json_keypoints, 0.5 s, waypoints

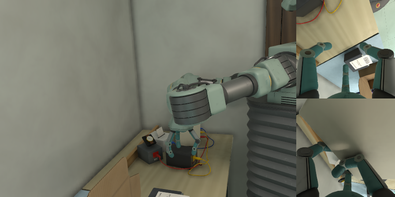R 678 -3 135, 20 19 -96, -94 30 -14, 60, tips 0 -40 138, -18 -10 95, -40 35 148. L 324 386 186, 3 1 -100, -92 -39 -3, 80, tips 0 48 147, 41 -24 146, -42 -24 146. Base. Camera -282 1076 625, 73 -65 -24, -68 -73 -8
{"right": {"points": [653.4, -25.9, 250.6, 715.6, -14.9, 141.1, 640.5, 9.4, 129.9], "thumb": [0.0, -39.8, 138.1], "index": [-17.7, -10.0, 95.1], "middle": [-40.1, 35.4, 147.9]}, "left": {"points": [320.9, 385.1, 306.2, 278.3, 366.7, 184.7, 370.6, 406.2, 187.8], "thumb": [0.0, 48.4, 146.6], "index": [41.5, -23.6, 146.4], "middle": [-42.2, -24.1, 146.4]}, "base": [0.0, 0.0, 0.000]}

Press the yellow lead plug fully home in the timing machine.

{"right": {"points": [665.3, -25.9, 247.9, 724.3, -16.0, 137.7, 656.0, 8.6, 127.7], "thumb": [0.0, -36.7, 138.0], "index": [-17.7, -10.0, 95.5], "middle": [-42.9, 23.1, 146.3]}, "left": {"points": [280.6, 471.1, 318.4, 234.7, 451.4, 198.2, 327.4, 491.1, 198.6], "thumb": [0.0, 48.7, 146.7], "index": [41.5, -23.6, 146.5], "middle": [-42.1, -24.5, 147.1]}, "base": [0.0, -0.1, 0.000]}
